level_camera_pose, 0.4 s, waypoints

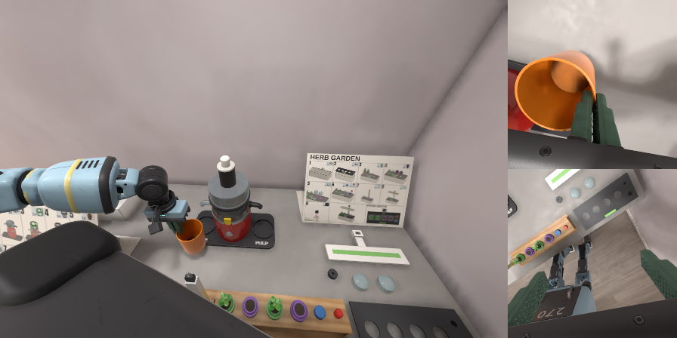R 353 79 84, 0 100 0, 92 0 -40, 110. L -251 505 322, 4 100 -1, -100 4 5, 4. Base. Head 23 38. Camera 1425, 0 61 79, 100 0 0
R588520271500600500592500460110 L437626330504600499400504505004 B500500500 E500500

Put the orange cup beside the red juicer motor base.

L436629344504600499400504506000
